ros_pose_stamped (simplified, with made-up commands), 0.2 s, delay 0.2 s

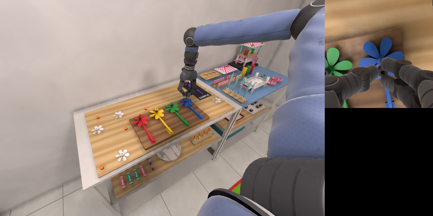R 726 -543 123, 0 0 -100, -21 -98 0, 2, tips 0 -12 177, 15 12 178, -15 13 179. Base. Head -28 41. Camera 130 -47 660, 66 -35 -66, -47 -89 0
pose: {position: {x: 0.7263, y: -0.5427, z: 0.1227}, orientation: {x: 0.994, y: -0.107, z: -0.002, w: 0.002}}
gripper: {position: 0.0018}
thumb: {thumb_x: 0.0000, thumb_y: -0.0116, thumb_z: 0.1768}
index: {index_x: 0.0152, index_y: 0.0121, index_z: 0.1782}
middle: {middle_x: -0.0152, middle_y: 0.0133, middle_z: 0.1790}
base: {forward: 0.0000, left: 0.0000, turn_left: 0.000}
head: {pan: -0.484, tilt: 0.718}

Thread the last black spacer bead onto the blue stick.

pose: {position: {x: 0.7253, y: -0.5425, z: 0.1069}, orientation: {x: 0.994, y: -0.107, z: -0.002, w: 0.001}}
gripper: {position: 0.0000}
thumb: {thumb_x: 0.0000, thumb_y: -0.0087, thumb_z: 0.1757}
index: {index_x: 0.0152, index_y: 0.0109, index_z: 0.1777}
middle: {middle_x: -0.0152, middle_y: 0.0104, middle_z: 0.1781}
